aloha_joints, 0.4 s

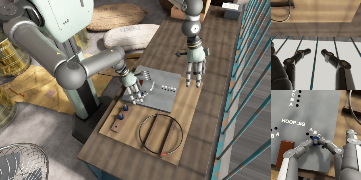R joints 79 12 -112 108 -59 -45 -121, 470 32 76, 45 17 -88, 48 -87 8, 13, tips 0 -17 144, 23 84 143, 0 14 147, -23 84 143. L joints 87 24 -81 66 -74 -19 41, 748 152 263, 41 -5 -91, -6 100 -8, 26, tips 0 23 145, 23 -103 129, 0 -21 146, -23 -103 129. Torso joints 850. Base. Camera 877 -510 929, -39 49 -78, 82 57 -6
[1.522, 0.416, -1.422, 1.144, -1.300, -0.329, 0.724, 0.21, 0.000, 0.023, 0.145, 0.023, -0.103, 0.129, 0.000, -0.021, 0.146, -0.023, -0.103, 0.129, 1.372, 0.217, -1.957, 1.882, -1.027, -0.789, -2.119, 0.10, 0.000, -0.017, 0.144, 0.023, 0.084, 0.143, 0.000, 0.014, 0.147, -0.023, 0.084, 0.143, 0.850, 0.000, 0.000, 0.000]

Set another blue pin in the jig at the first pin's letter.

[1.522, 0.416, -1.421, 1.145, -1.300, -0.330, 0.724, 0.21, 0.000, 0.023, 0.145, 0.023, -0.103, 0.129, 0.000, -0.021, 0.146, -0.023, -0.103, 0.129, 1.443, 0.227, -1.890, 1.971, -1.179, -0.739, -1.974, 0.27, 0.000, -0.027, 0.145, 0.023, 0.099, 0.132, 0.000, 0.025, 0.147, -0.023, 0.099, 0.132, 0.850, 0.000, 0.000, 0.000]
